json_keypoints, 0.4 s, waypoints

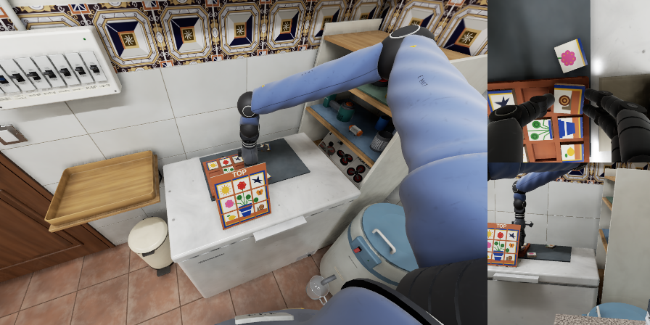R 722 -204 66, 0 0 -100, -100 4 0, 51, tips 0 -37 176, 15 37 178, -15 37 178. Base. Camera 136 -26 764, 68 -18 -72, -25 -97 0
{"arm": {"points": [722.4, -203.3, 186.1, 757.2, -205.2, 66.0, 686.5, -202.6, 66.3], "thumb": [0.0, -36.7, 176.5], "index": [15.2, 36.6, 177.5], "middle": [-15.2, 36.7, 177.6]}, "base": [0.0, 0.0, 0.000]}

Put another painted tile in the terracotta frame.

{"arm": {"points": [721.2, -197.0, 183.3, 748.6, -194.5, 63.1, 692.8, -199.2, 63.4], "thumb": [0.0, -29.7, 175.2], "index": [15.2, 31.0, 176.6], "middle": [-15.2, 31.1, 176.6]}}
